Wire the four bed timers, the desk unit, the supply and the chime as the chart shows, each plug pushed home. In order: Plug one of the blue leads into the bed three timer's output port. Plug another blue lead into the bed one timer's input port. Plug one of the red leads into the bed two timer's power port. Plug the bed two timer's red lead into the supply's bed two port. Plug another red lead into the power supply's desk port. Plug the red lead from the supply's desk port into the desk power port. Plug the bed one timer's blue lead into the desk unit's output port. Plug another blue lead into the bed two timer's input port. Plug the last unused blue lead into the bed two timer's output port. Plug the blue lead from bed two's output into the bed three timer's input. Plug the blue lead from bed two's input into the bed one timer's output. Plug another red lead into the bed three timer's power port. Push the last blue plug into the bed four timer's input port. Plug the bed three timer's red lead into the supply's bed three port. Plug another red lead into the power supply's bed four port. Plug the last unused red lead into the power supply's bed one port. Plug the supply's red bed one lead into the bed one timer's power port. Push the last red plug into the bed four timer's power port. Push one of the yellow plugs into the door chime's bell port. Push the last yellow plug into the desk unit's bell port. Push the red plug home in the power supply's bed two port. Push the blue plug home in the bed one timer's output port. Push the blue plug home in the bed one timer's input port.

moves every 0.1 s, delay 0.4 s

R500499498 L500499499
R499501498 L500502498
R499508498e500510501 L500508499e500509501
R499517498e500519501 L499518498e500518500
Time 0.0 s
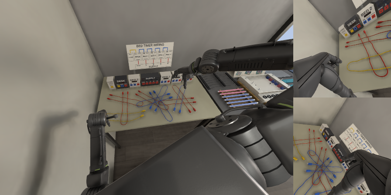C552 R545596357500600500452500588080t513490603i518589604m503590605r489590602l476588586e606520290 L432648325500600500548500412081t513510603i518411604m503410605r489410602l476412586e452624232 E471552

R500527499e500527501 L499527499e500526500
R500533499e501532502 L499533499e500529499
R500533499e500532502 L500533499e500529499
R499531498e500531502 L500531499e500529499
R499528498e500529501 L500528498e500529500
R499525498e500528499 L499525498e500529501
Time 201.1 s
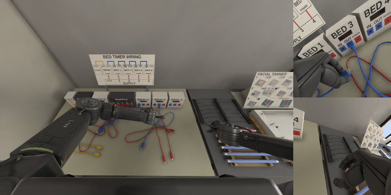C550 R592642308490599510571500570027t513519604i517559605m503559605r489559602l477562591e625556244 L509662342514599501510500400009t515471604i513449606m503450605r489457601l477456592e436586306 E500550

hold
L498499499
L495499500 B500498498
L492499501e498496502 B499497496
L490499501500499501500 B499496495
L488499501 B498495494
L484499501500498500500 B498493493
L481500502500497500500 B498492492
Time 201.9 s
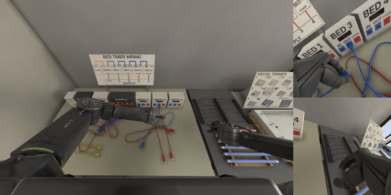C550 R592641308491599510571500570027t513519604i517559605m503559605r489559602l477562591e626556244 L509662342514599501510500400009t515471604i513449606m503450605r489457601l477456592e437586306 E500550

L478500502 B498491490
L475500503500497500500 B497491489
L472499503500497500500 B497490488
L469499502500496500500e478495497 B497489487
L467499503500496500500e477494497 B496487486
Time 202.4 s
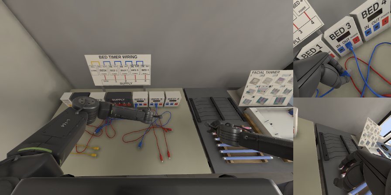C550 R592642308490599510571500570027t513519604i517559605m503559605r489559602l477562591e626556244 L504662343514599501511500401009t515471604i513449606m503450605r489457601l477456592e434584306 E500550

L465500503500496500500e476493496 B496487485
L463499503500496500500e473493494 B496486484
L461499502501496500500e473493493 B496486483
L459499502500495500500 B495485482
L458499502500495500500 B495484482
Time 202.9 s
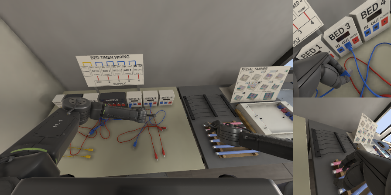C550 R593642308491599510571500570027t513519604i517559605m503559605r489559602l477562591e626556244 L493662344514599502516500401009t515471604i513449606m503450605r489457601l477456592e426583305 E500550

L456499501500495500500 B495484482
L456499501500495500500 B496484481
L455500500500495500500e472492487 B496484481
L454500500500494500500e473491487 B495483481
L453500499500494500500e473490486 B495483481
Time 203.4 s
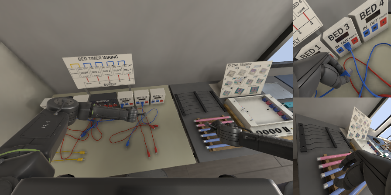C550 R593642308491599510571500570027t513519604i517559605m503559605r489559602l477562591e626556244 L478662346514599503522500402009t515471604i513449606m503450605r489457601l477456592e415581302 E500550

L454499497500494500500e474491485 B495483480
L454499497500495500500e474491484 B495483480
L454500497500495500500e475491483 B495483481
L455499496500495500500 B495484482
L456499496500495500500 B495484482
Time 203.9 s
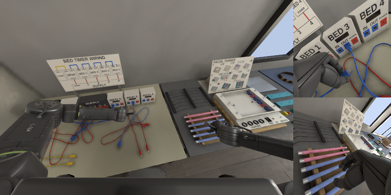C550 R592642308490599510571500570027t513519604i517559605m503559605r489559602l477562591e626556244 L461662347514599504528500404009t515471604i513449606m503450605r489457601l477456592e403578297 E500550

L457499495500495501500 B495484482
L458500495500495501500 B496485482
L460499495500495500500 B496486483
L461500495500495500500e484492484 B496486484
L463500494500496500500e486491486 B496487485
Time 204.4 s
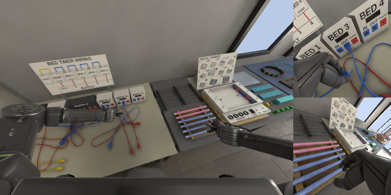C550 R592642309490599510571500570027t513519604i517559605m503559605r489559602l477562591e626556244 L443662346513599505535500406009t515471604i513449606m503450605r489457601l477456592e393574290 E500550

L465499493500496500500 B496488486
L468499494500496500500 B497489487
L470500494500496500500 B497489488
L473500494 B497490489
L475500494500497500500 B497491490
